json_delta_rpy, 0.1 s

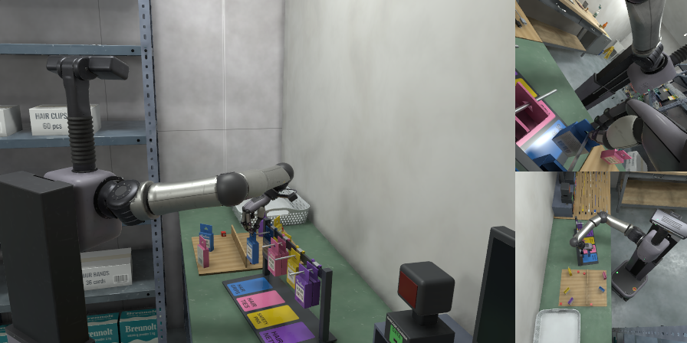R 376 -357 203, -5 2 -100, -82 57 6, 0, tips 12 34 105, 20 45 106, 6 45 105, -8 36 48. Base. Camera -660 -1033 721, 81 52 -26, 54 -84 1

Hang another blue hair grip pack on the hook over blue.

{"arm": {"position": {"x": 6.3, "y": -4.3, "z": 0.1}}}
